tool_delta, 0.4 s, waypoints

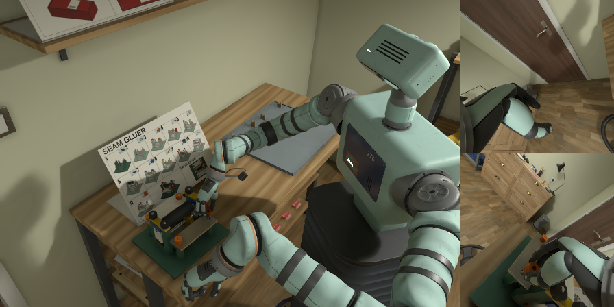R -74 865 821, 0 100 0, -67 0 -74, 15, tips 13 24 105, 20 50 105, 6 52 105. L -60 700 428, 0 100 -1, 97 0 23, 20, tips 13 -16 104, 12 -62 105, 5 -36 62. Base. Camera 992, 0 61 79, 100 0 0

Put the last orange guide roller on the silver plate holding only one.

R500500511500500500486t502510498i499494498m500497499 L500500500500500500499t500500500i500500500m500500500
